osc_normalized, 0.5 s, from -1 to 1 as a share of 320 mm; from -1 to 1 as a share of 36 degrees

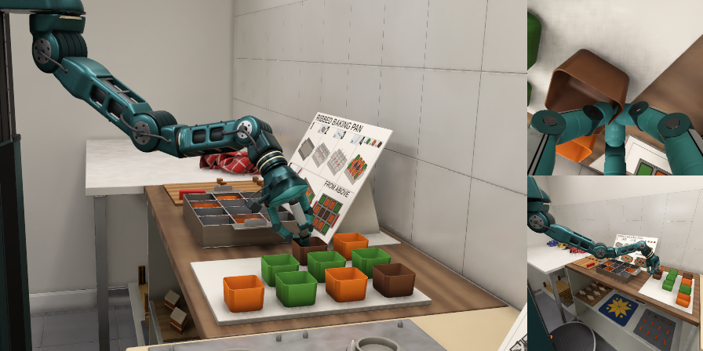R 656 -362 50, 38 2 -92, -22 97 -7, 1, tips 0 -11 152, 6 4 152, -6 4 152. Base. Camera 498 -1560 424, 6 98 -20, 100 -6 2

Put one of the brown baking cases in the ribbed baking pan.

[-0.047, 0.086, 0.188, 0.000, 0.000, 0.000, 1.00, 0.000, 0.000, 0.000, 0.000, 0.000, 0.000, -0.003, 0.001, 0.000, 0.000, 0.000, 0.000]
